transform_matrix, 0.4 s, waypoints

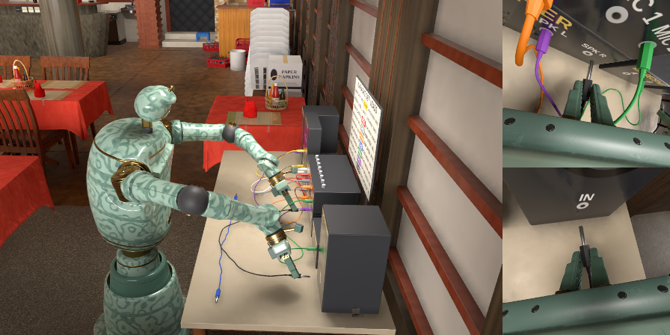R 656 -375 70, 47 -39 -79, -5 -91 41, 14. L 671 4 97, 52 -40 -76, 3 -88 48, 14. Base. Camera 550 -1538 1013, -3 90 -43, 100 3 0
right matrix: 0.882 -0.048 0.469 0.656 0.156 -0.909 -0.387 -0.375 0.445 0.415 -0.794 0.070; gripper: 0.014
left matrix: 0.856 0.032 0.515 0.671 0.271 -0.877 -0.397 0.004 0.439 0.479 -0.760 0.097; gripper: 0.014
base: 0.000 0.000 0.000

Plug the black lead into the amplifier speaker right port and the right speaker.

right matrix: 0.871 -0.002 0.491 0.680 0.210 -0.903 -0.375 -0.374 0.444 0.430 -0.786 0.066; gripper: 0.000
left matrix: 0.861 -0.004 0.509 0.687 0.248 -0.870 -0.427 0.001 0.444 0.493 -0.748 0.065; gripper: 0.000
base: 0.000 -0.001 0.000
